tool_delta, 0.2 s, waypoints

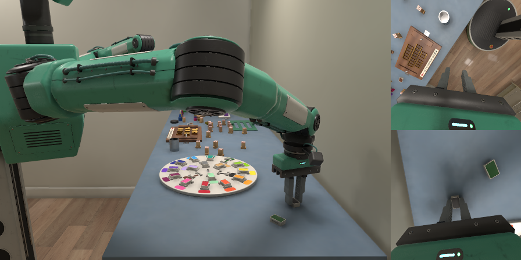R 251 368 692, 0 100 0, -96 0 -28, 19. L -214 166 1248, -1 100 -1, -91 -1 -42, 30. Base. Camera 387, 0 25 97, 100 1 0

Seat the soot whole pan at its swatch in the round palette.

R500500485500500500494 L500500500 B500500500
